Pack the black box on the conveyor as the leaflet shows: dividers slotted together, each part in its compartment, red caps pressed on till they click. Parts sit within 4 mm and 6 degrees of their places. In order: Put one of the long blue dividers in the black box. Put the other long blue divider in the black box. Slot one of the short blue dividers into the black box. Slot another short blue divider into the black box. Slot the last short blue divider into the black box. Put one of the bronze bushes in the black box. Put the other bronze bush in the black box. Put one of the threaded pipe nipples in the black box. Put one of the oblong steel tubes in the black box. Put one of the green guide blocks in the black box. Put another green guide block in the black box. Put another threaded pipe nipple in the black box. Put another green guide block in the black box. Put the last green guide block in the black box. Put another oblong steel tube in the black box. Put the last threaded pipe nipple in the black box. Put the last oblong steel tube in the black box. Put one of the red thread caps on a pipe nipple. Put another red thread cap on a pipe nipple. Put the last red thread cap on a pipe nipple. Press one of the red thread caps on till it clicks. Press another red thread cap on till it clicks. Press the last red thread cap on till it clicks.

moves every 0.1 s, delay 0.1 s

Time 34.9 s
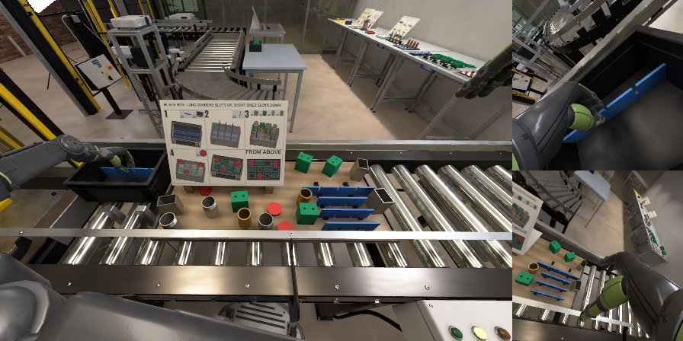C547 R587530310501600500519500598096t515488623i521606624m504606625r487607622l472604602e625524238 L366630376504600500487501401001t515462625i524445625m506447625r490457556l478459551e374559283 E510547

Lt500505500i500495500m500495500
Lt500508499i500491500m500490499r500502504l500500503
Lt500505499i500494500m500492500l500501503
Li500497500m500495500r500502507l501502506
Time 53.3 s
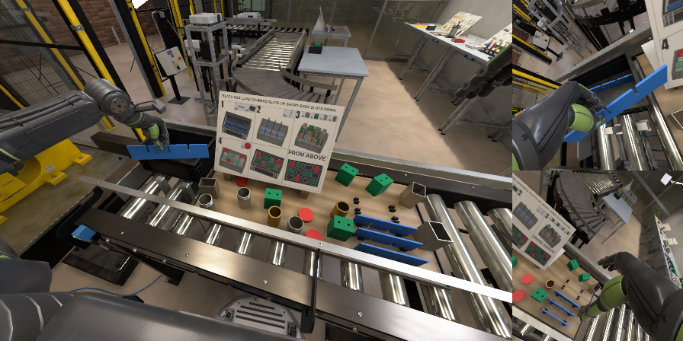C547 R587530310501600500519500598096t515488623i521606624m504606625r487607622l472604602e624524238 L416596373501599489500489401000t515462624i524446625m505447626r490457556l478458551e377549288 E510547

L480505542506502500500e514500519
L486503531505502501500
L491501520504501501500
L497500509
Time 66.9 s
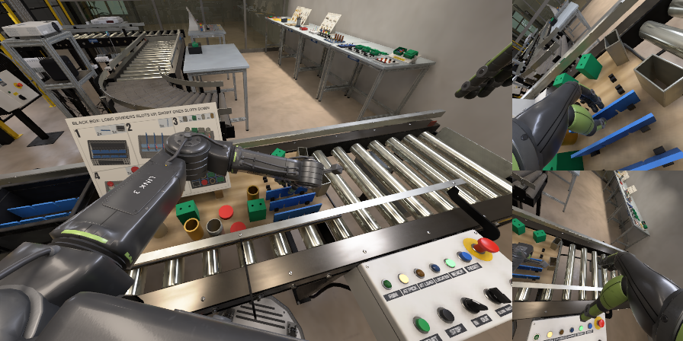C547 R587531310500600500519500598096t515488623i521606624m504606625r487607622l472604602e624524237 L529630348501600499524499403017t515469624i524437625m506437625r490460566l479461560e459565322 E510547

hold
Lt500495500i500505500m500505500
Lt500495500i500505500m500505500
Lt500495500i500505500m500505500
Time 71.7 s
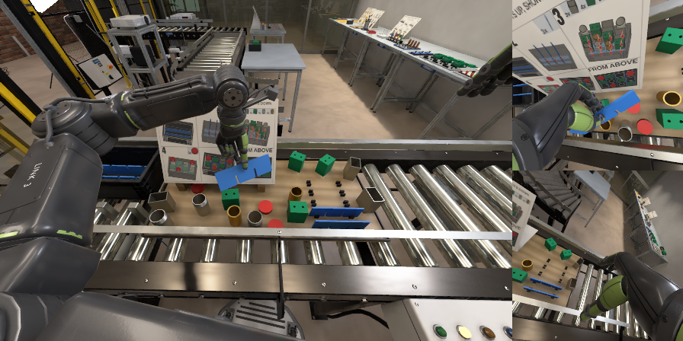C547 R587530310500600500519500598096t515488623i521606624m504606625r487607622l472604602e624523238 L489589340522588457540452422001t515461624i523446625m507446625r490458556l478458551e416546319 E510547

hold
L492499498500499500500
L482499497500497500500
L467499495500495500500
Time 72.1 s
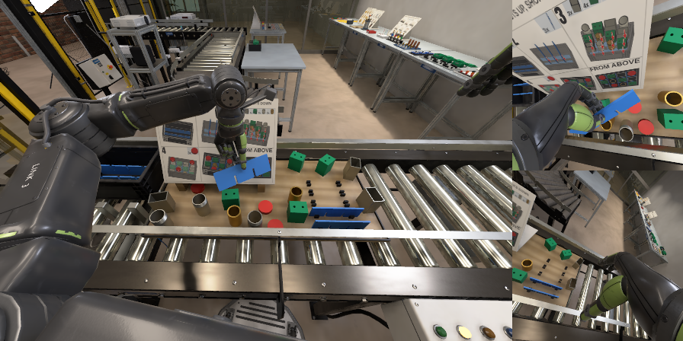C547 R587530310500600500519500598096t515488623i521606624m504606625r487607622l472604602e624523237 L487589340522588458541452422001t515461624i523446625m507446625r490458556l478458551e414546319 E510547

L455499493500494500500
L448499493500493500500
L446499493499492500500
L446499492499492500500
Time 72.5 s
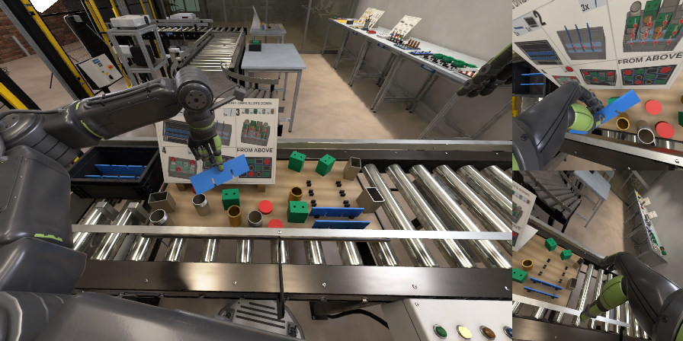C547 R587530310500600500519500598096t515488623i521606624m504606625r487607622l472604602e624523238 L468589338526588460548452427001t515461624i523446625m507446625r490458556l478458551e400548312 E510547

L447499492499492500500
L446499493500492501500
L447499493500493501500e470499463
L447499492500493500500
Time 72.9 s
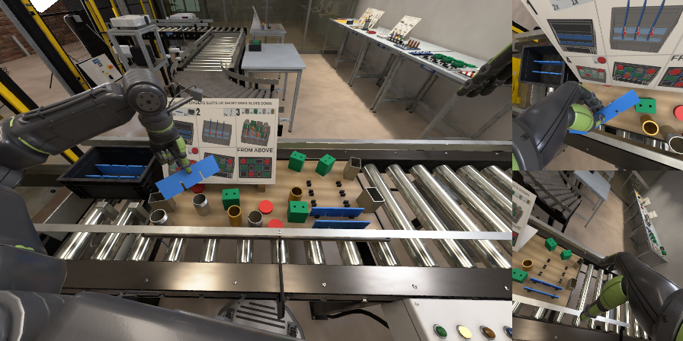C547 R587530310500600500519500598096t515488623i521606624m504606625r487607622l472604602e624523238 L446589336531588463557452433001t515461624i523446625m507446625r490458556l478458551e384550297 E510547

L447499492500492500500
L446499493500492501500
L447499494500492501500
L449500497500492502500
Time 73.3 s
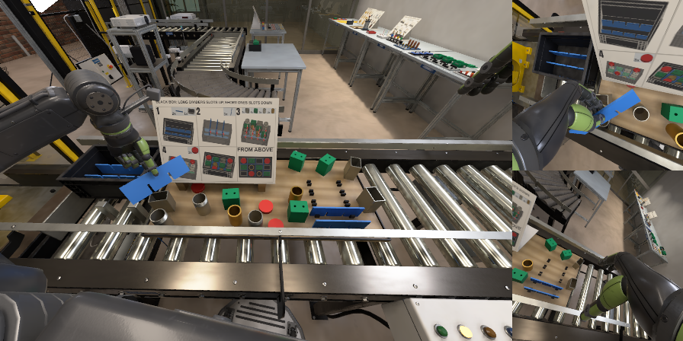C547 R587529310500600500519500598096t515488623i521606624m504606625r487607622l472604602e624523238 L423589333535588467564452440001t515461624i523446625m507446625r490458556l478458551e373550281 E510547

L451501501501492503500
L455502512503492506500
L458504521504492509500
L461505528505492511500
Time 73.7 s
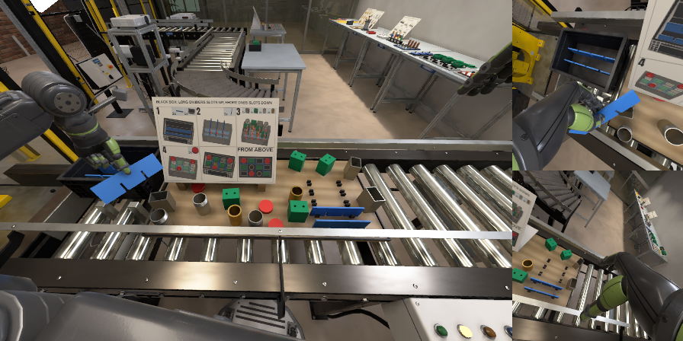C547 R588529310500600500519500598096t515488623i521606624m504606625r487607622l472604602e624523238 L403590337533590474574457447001t515461624i523446625m507446625r490458556l478458551e369551271 E510547

L462506532506493511500
L463505533507493512500
L462506533507492512500e506499515
L463506532507492512500e507499517
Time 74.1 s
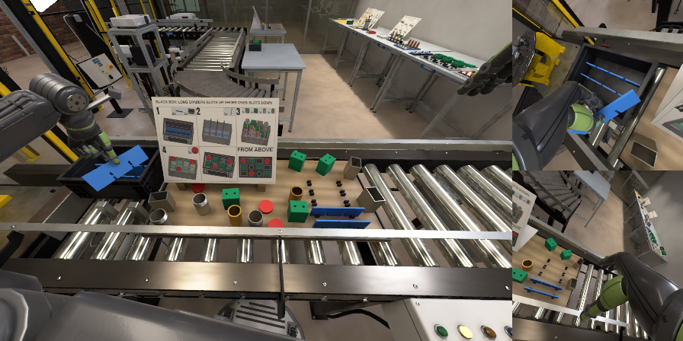C547 R588529310501600500519500598096t515488623i521606624m504606625r487607622l472604602e624523238 L385593351521596484585474454001t515461624i523446625m507446625r490458556l478458551e370552275 E510547

L463506532507493512500e509499517
L465505532506493512500
L468504530506493511500
L477503523505495509500
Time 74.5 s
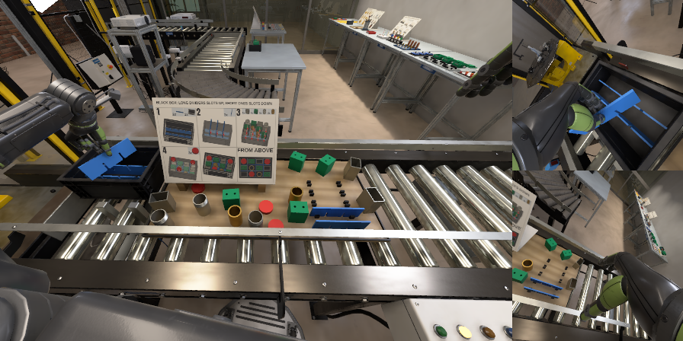C547 R588530310501600500519500598096t515488623i521606624m504606625r487607622l472604602e624523238 L369597366507600494592491462001t515461624i523446625m507446625r490458556l478458551e374552282 E510547

L486501514504497506500
L494499507
Li500505498m499506497r500499500
hold
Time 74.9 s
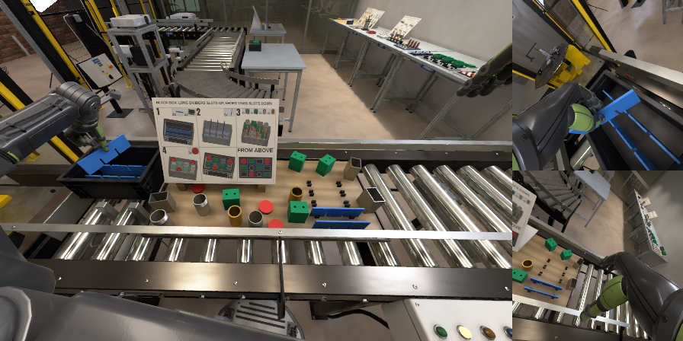C547 R587530310501600500519500598096t515488623i521606624m504606625r487607622l472604602e624523238 L363598371501600498594499466001t515461624i523446625m507446625r490458556l478458551e376553287 E510547

L501499499
hold
L501501499501500502500
L502505500502499503500
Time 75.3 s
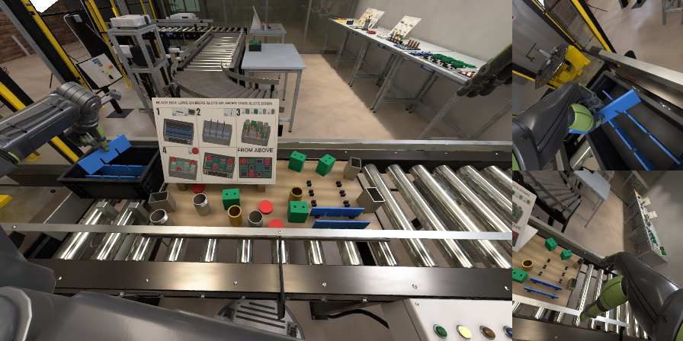C547 R588530310501600500519500598096t515488623i521606624m504606625r487607622l472604602e624523238 L363598371500600498594499466001t515461624i524446625m506446625r490457556l478458551e376553287 E510547

L503511500503498503500
L503515499502496502500
L501516499501492502500
L501515499500488501500
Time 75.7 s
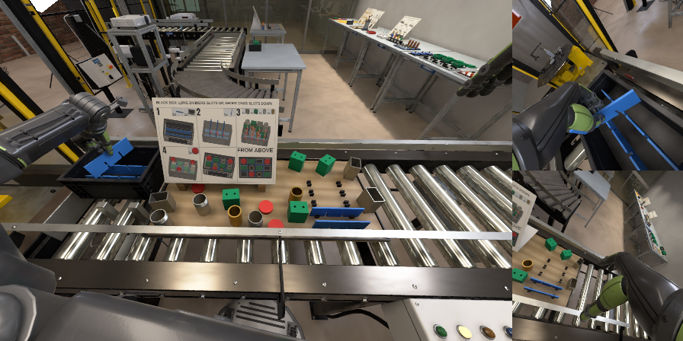C547 R587530310500600500519500598096t515488623i521606624m504606625r487607622l472604602e624523238 L363603372496600501595504469001t515461624i524446625m506446625r490457556l478458551e377554287 E510547

L501514499500486500500
L501513499500485500500
L501512499500487500500
L501510499500491500500
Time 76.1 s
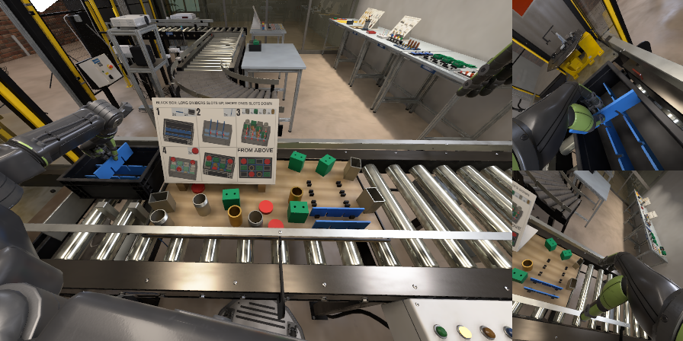C547 R587530310501600500519500598096t515488623i521606624m504606625r487607622l472604602e624523238 L363611372496600500599504490000t515461624i524446625m506446625r490457556l478458551e380557292 E510547

L500507499500495500500
L500504499
hold
hold
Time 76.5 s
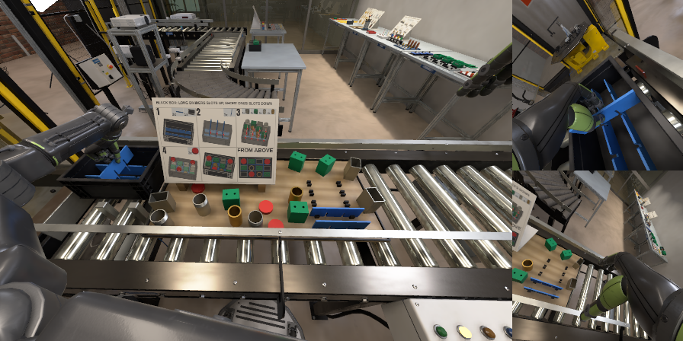C547 R587530310501600500519500598096t515488623i521606624m504606625r487607622l472604602e624523238 L363614372496600499600504497000t515461624i524446625m506446625r490457556l478458551e382558295 E510547

L501499499
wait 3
L501498499
hold
L501498499
L501498499
hold
hold
L501499499501500500500
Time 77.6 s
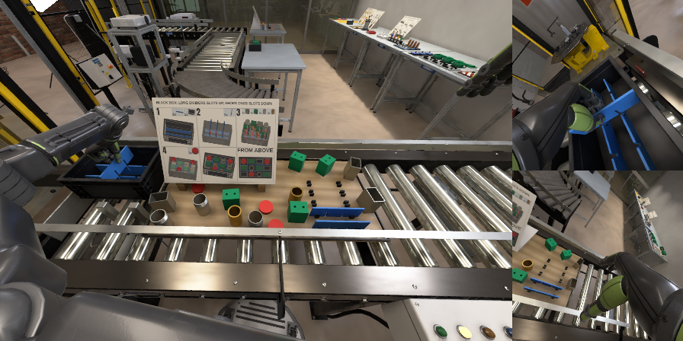C547 R587530310501600500519500598096t515488623i521606624m504606625r487607622l472604602e624523238 L363614372496600499600504497001t515461624i524446625m506446625r490457556l478458551e382558295 E510547

L500501499502501500500
L500503499
L500506499501501499500e499498498
L500511499501501499500
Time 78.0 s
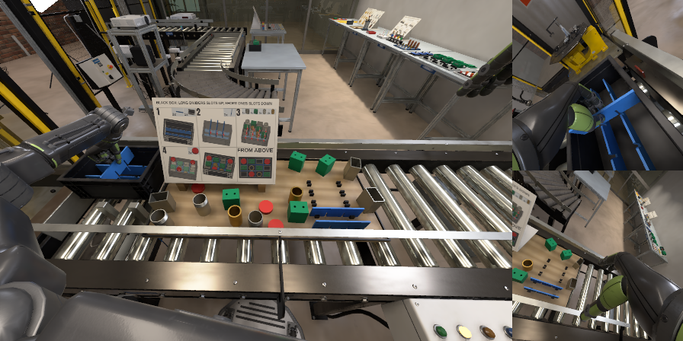C547 R587530310501600500519500598096t515488623i521606624m504606625r487607622l472604602e624523238 L363615372496600501600504496001t515461624i524446625m506446625r490457556l478458551e382559294 E510547

L500515499
L501520499
L501521499
L500518499
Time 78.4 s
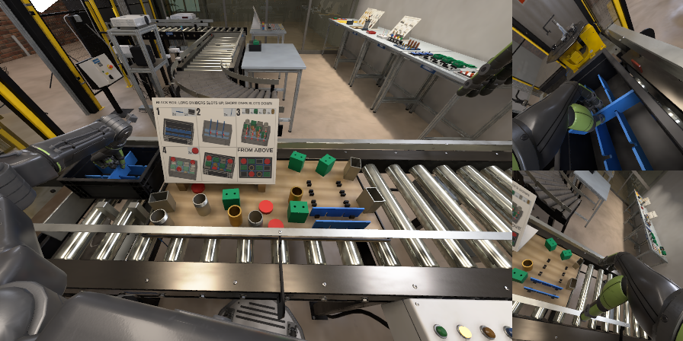C547 R587530310500600500519500598096t515488623i521606624m504606625r487607622l472604602e624523238 L363623372497600502600503495000t515461624i524446625m506446625r490457556l478458551e382560294 E510547

L500514500
L501509499
L501504499
L501501499
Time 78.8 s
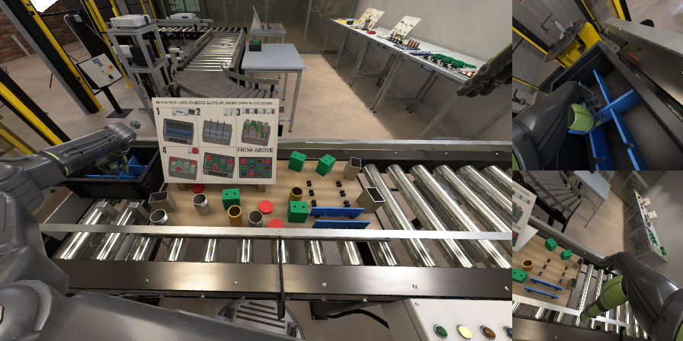C547 R587530310501600500519500598096t515488623i521606624m504606625r487607622l472604602e624523238 L363629372497600502600503496001t515461624i524445625m506446625r490457556l478458551e383562295 E510547

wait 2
Lt501492497i499504498m500504498
Lt500497499i500501499m500501499
Lt500501500i500499500m500499500
Lt500503500i500497500m500497500
Lt500505500i500495500m500495500
Lt500508500i500492500m500492500r500502503l500502504
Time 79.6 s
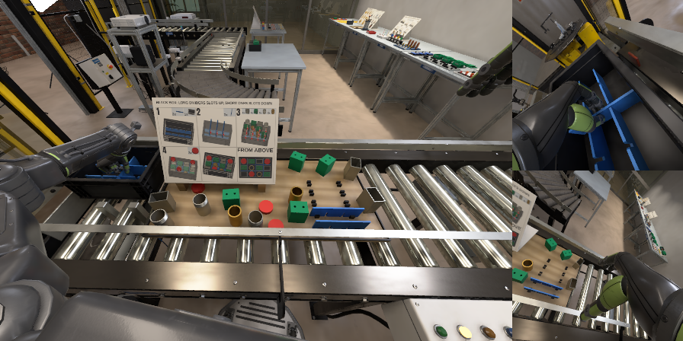C547 R587530310501600500519500598096t515488623i521606624m504606625r487607622l472604602e624523238 L363629372497600502600503495004t515463624i524444625m506444625r490457556l478458551e383563295 E510547

Lt500506500i500495500m500494500r500503504l500501503
Lt500503500i499497500m500497500r500502506l501502506
hold
Ll500500503
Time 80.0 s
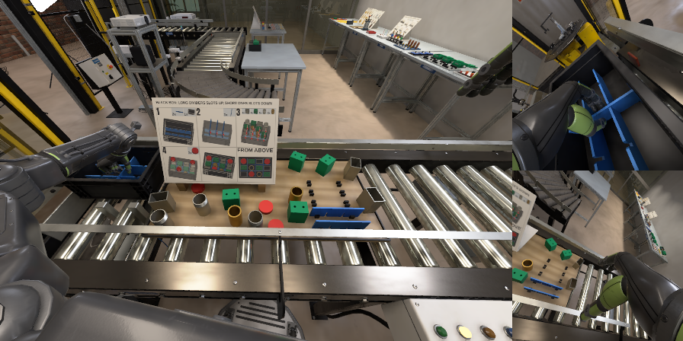C547 R587530310500600500519500598096t515488623i521606624m504606625r487607622l472604602e624523238 L363629372497600502600503495017t515469624i524437625m506437625r490460560l478460554e383563295 E510547

Lr500500502l500500502
Lr500500502l500500502
Ll501501502
L500497499r500500502
L501491499
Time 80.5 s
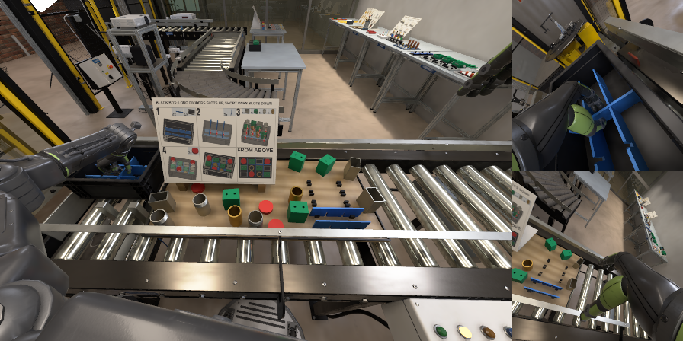C547 R587530310501600500519500598096t515488623i521606624m504606625r487607622l472604602e624523238 L363629372497600502600503495017t515469624i524437625m506437625r490460564l478461559e383563295 E510547

L501482499
L501468499
L502456498
L508455494500502499500
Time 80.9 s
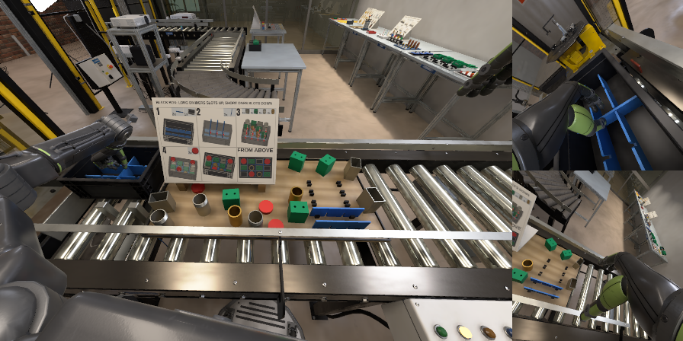C547 R587530310501600500519500598096t515488623i521606624m504606625r487607622l472604602e624523238 L363619372497600502600503495017t515469624i524437625m506437625r490460566l479461559e382560294 E510547

L516461489499505497500
L528472482498508494500e488487484
L537482477498511492500
L542486473498512491500
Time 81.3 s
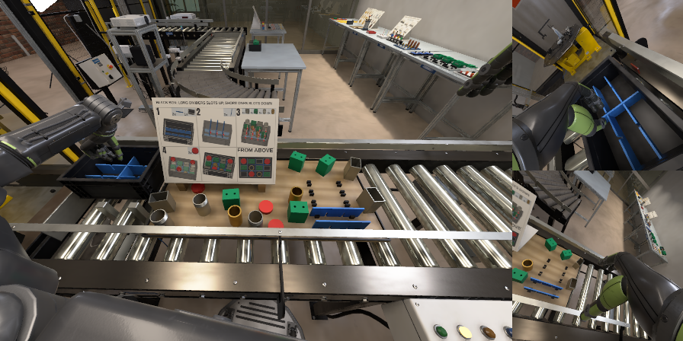C547 R587530310501600500519500598096t515488623i521606624m504606625r487607622l472604602e624523238 L372605366503600501599497486017t515469624i524437625m506437625r490460566l479461559e378555289 E510547

L544488472498513490500
L544489473497513490500
L541490475497512491500
L531492481498509493500
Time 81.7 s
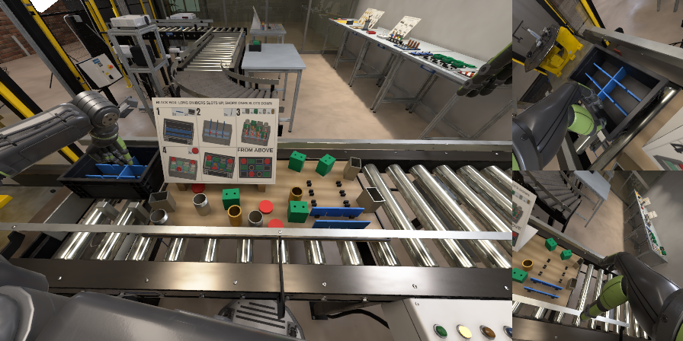C547 R588530310500600500519500598096t515488623i521606624m504606625r487607622l472604602e624523238 L391600355515599496594485468017t515469624i524437625m506437625r490460566l479461559e373553281 E510547

L520495488499505495500
L510497494499503497500
hold
L501499499
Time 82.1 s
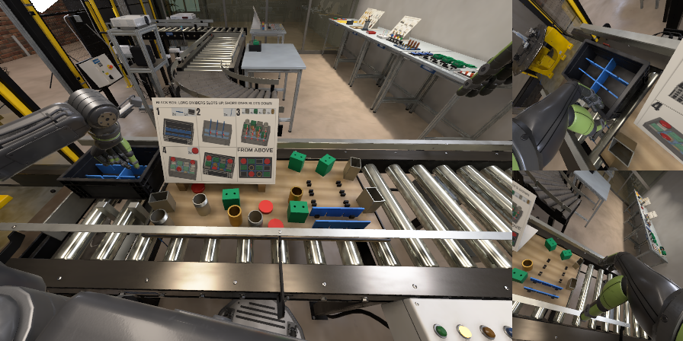C547 R588530310500600500519500598096t515488623i521606624m504606625r487607622l472604602e624523238 L398598350520598493590479462017t515469624i524437625m506437625r490460566l479461559e372553278 E510547

hold
B500499500
B502491500
B505477500
B507463501
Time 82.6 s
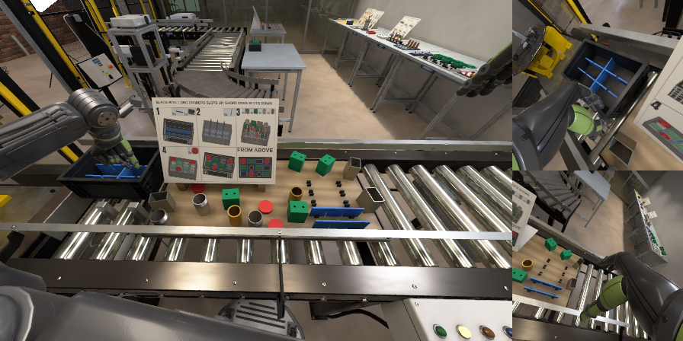C547 R588529310501600500519500598096t515488623i521606624m504606625r487607622l472604602e626523238 L398599350521598493590478462017t515469624i524437625m506437625r490460566l479461559e373553278 E510547

B509454501
B510451501
B509455501
B507465501
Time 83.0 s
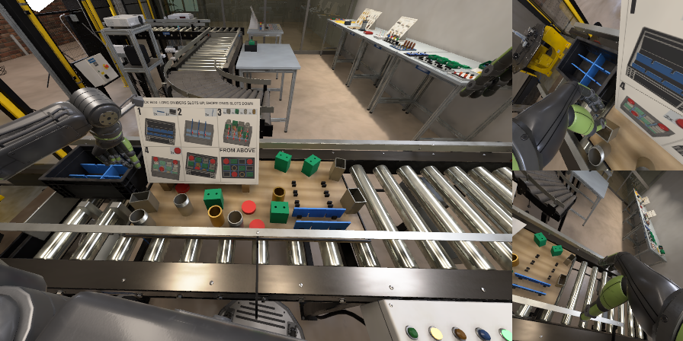C547 R589530310500600500519500598096t515488623i521606624m504606625r487607622l472604602e628524237 L399598350520598493590479462017t515469624i524437625m506437625r490460566l479461559e375553279 E510547

B504480500
hold
hold
hold
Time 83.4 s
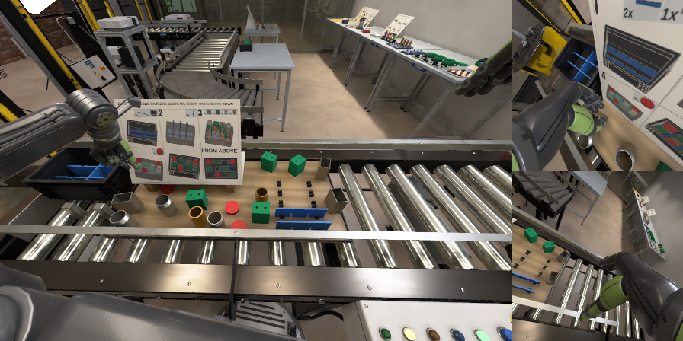C547 R586530310500600500519500598096t515488623i521606624m504606625r487607622l472604602e621523238 L396598350520598493590479462017t515469624i524437625m506437625r490460566l479461559e369553278 E510547

hold
hold
hold
hold
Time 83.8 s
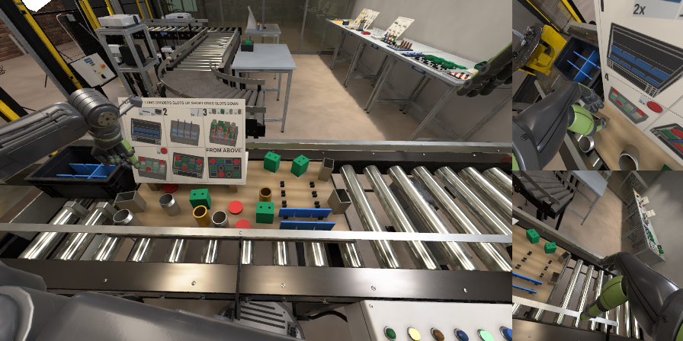C547 R588530310501600500519500598096t515488623i521606624m504606625r487607622l472604602e625523238 L398598350520598493590479462017t515469624i524437625m506437625r490460566l479461559e372553278 E510547

hold
hold
hold
L508500498500502500500
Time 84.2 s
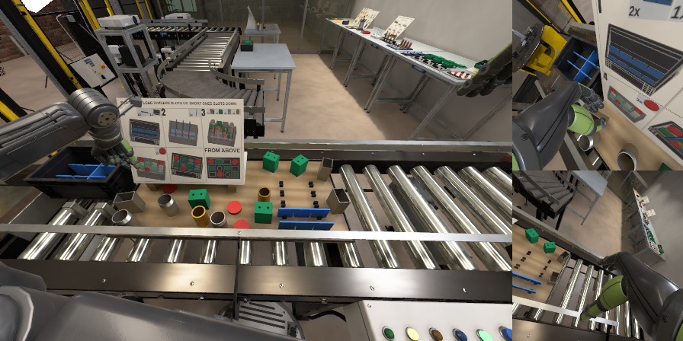C547 R587530310500600500519500598096t515488623i521606624m504606625r487607622l472604602e624523238 L398598350520598493590479462017t515469624i524437625m506437625r490460566l479461559e372553278 E510547

L519500496501504501500
L535502494501508501500
L547503492501511501500
L553504490501513502500
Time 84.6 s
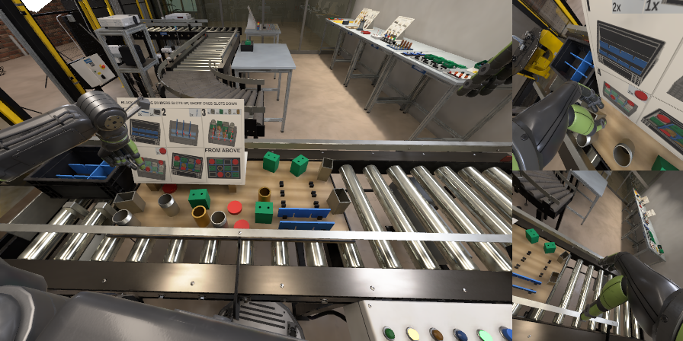C547 R588530310501600500519500598096t515488623i521606624m504606625r487607622l472604602e624523238 L406599349519598493588480456017t515469624i524437625m506437625r490460566l479461559e373553280 E510547

L555505490502513502500
L556505490502513501500e516501527
L557505489501514501500
L556504489501514502500
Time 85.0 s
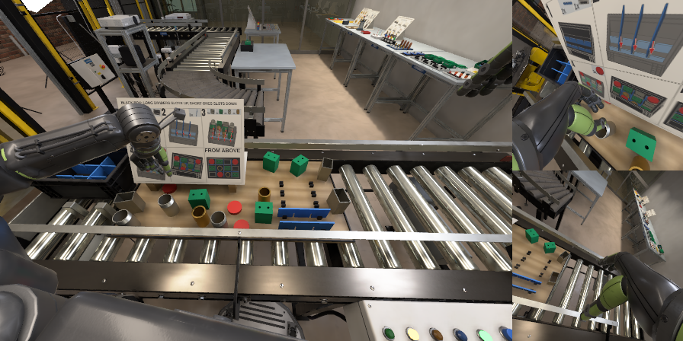C547 R587530310501600500519500598096t515488623i521606624m504606625r487607622l472604602e624523238 L428602345515599492578484440017t515469624i524437625m506437625r490460566l479461559e378554290 E510547

L556505489501514502500
L556505490502513501500
L556505490502513501500e538500534
L556505489502514501500e540492532
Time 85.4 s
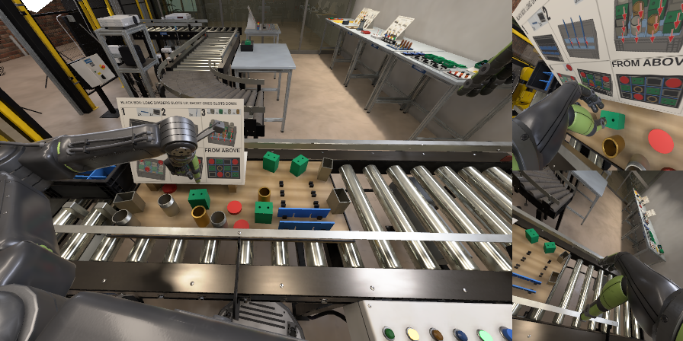C547 R587530310500600500519500598096t515488623i521606624m504606625r487607622l472604602e624523238 L452604340510599492565487425017t515469624i524437625m506437625r490460566l479461559e390556304 E510547

L555505489502514501500e543487531
L555505489502513501500e546487527
L554506490502513501500e549494524
L554504490502513501500e549491520
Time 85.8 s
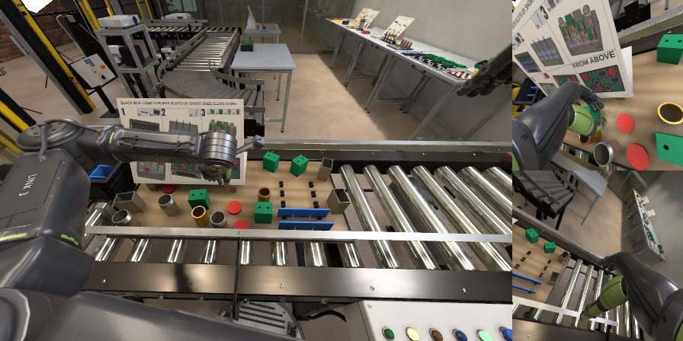C547 R587530310500600500519500598096t515488623i521606624m504606625r487607622l472604602e624523238 L476607336506600493548491413017t515469624i524437625m506437625r490460566l479461559e409552317 E510547

L555504490502514500500e551488516
L555506489503514500500e552495512
L554505489503513500500e552501508
L554505489503513501500e551503505
